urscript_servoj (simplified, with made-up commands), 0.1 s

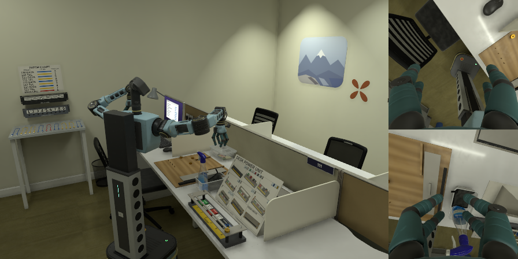R joints 40 106 -34 113 104 -93 122, 347 -462 1019, -1 -1 -100, -31 -95 2, 34, tips 18 -25 131, 19 25 131, -19 25 131, -19 -25 131. L joints 151 83 -114 126 -62 115 -22, 309 322 1127, 0 1 -100, 34 -94 -1, 112, tips 19 66 131, 19 -66 131, -19 -66 131, -19 66 131. Torso joints 672. Base. Camera -1272 -1370 1672, 79 54 -28, 56 -83 -2
right: servoj([0.7060, 1.8568, -0.5963, 1.9791, 1.8109, -1.6186, 2.1206])
right: rq_move(177)
right: set_thumb([0.018, -0.025, 0.131])
right: set_index([0.019, 0.025, 0.131])
right: set_middle([-0.019, 0.025, 0.131])
right: set_ring([-0.019, -0.025, 0.131])
left: servoj([2.6417, 1.4490, -1.9920, 2.2019, -1.0734, 2.0076, -0.3861])
left: rq_move(0)
left: set_thumb([0.019, 0.066, 0.131])
left: set_index([0.019, -0.066, 0.131])
left: set_middle([-0.019, -0.066, 0.131])
left: set_ring([-0.019, 0.066, 0.131])
set_torso([0.672])
set_base([0.000, 0.000, 0.0000])

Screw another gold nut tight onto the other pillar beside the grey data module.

right: servoj([0.7189, 1.3628, -0.4463, 1.9495, 1.5240, -1.8901, 2.2913])
left: servoj([2.6419, 1.4506, -1.9920, 2.2020, -1.0724, 2.0087, -0.3862])
